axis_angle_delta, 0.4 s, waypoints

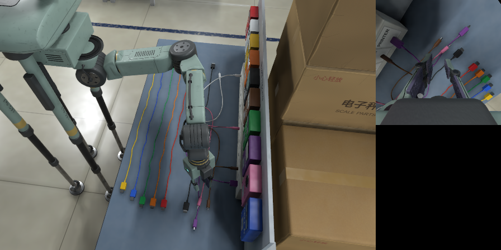R 690 -354 103, 11 -13 -99, -75 -66 0, 28. Base. Camera 693 -717 975, -8 56 -82, 99 14 0

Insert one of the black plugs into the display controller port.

position: -3.6 -2.9 -1.5; rotation: 0.00 0.00 -1.00 25.7
base: 0.0 0.0 0.0
